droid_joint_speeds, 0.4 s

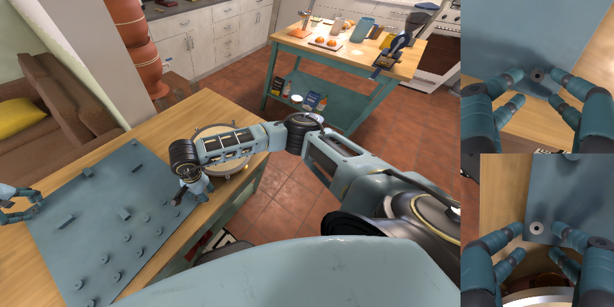R joints 70 16 -90 106 -110 90 -135, 350 23 27, 0 0 -100, 70 72 0, 30, tips 18 -23 132, 19 23 131, -19 22 131, -19 -23 131. L joints 92 70 -115 60 -77 71 135, 465 574 26, -1 0 -100, -84 55 0, 30, tips 18 23 131, 19 -24 131, -19 -23 131, -19 22 131. Torso joints 682. Base. Head -18 54. Camera 123 -19 552, 55 -18 -82, -30 -95 0

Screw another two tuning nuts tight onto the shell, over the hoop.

[0.00, 0.00, 0.00, 0.00, 0.00, 0.00, 0.00, 0.86, 0.000, 0.015, -0.003, 0.000, -0.027, 0.000, 0.000, -0.024, 0.001, 0.000, 0.028, 0.000, 0.00, 0.00, 0.00, 0.00, 0.00, 0.00, 0.00, 0.80, 0.000, -0.009, 0.000, 0.000, 0.010, -0.003, 0.000, 0.004, 0.000, 0.000, -0.005, 0.000, 0.000, 0.000, 0.000, 0.000, 0.00, 0.00]
